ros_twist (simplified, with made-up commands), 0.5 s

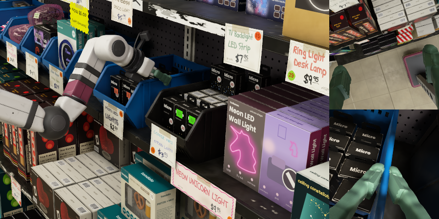R 677 -272 134, 84 3 -55, 3 -100 -1, 3. L 290 285 258, 43 -4 -90, -7 -100 1, 100. Camera -185 -1490 612, 54 76 -36, 82 -57 2

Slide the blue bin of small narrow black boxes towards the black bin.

right_twist: {linear: {x: 0.007, y: -0.040, z: 0.000}, angular: {x: 0.00, y: 0.00, z: 0.00}}
right_gripper: {position: 0.000}
left_twist: {linear: {x: 0.000, y: 0.000, z: 0.000}, angular: {x: 0.00, y: 0.00, z: 0.00}}
left_gripper: {position: 0.100}
